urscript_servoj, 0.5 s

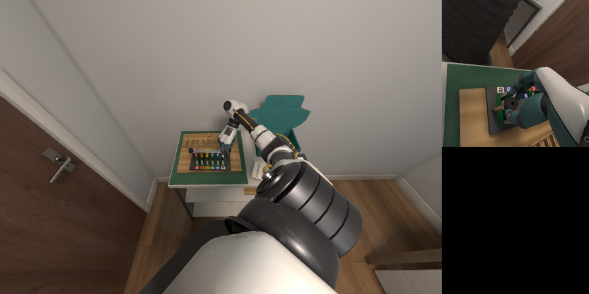R joints 19 48 72 81 -107 -103, 363 -472 125, 0 0 -100, -13 99 0, 26, tips 15 26 125, 24 67 125, 6 67 125, -10 40 64, -22 39 58. Torso joints 458. Base. Head -47 49. Camera 43 -64 754, 44 -48 -76, -74 -68 0
servoj([0.3269, 0.8385, 1.2485, 1.4140, -1.8724, -1.8063])
rq_move(186)
set_thumb([0.015, 0.026, 0.125])
set_index([0.024, 0.067, 0.125])
set_middle([0.006, 0.067, 0.125])
set_ring([-0.010, 0.040, 0.064])
set_little([-0.022, 0.039, 0.058])
set_torso([0.458])
set_base([0.000, 0.000, 0.0000])
set_head([-0.8274, 0.8616])

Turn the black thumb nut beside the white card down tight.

servoj([0.3202, 0.8448, 1.2480, 1.4186, -1.8583, -1.7858])
rq_move(205)
set_thumb([0.014, 0.028, 0.124])
set_index([0.023, 0.062, 0.125])
set_middle([0.006, 0.062, 0.125])
set_ring([-0.010, 0.040, 0.066])
set_little([-0.021, 0.039, 0.060])
set_base([0.000, 0.000, -0.0003])
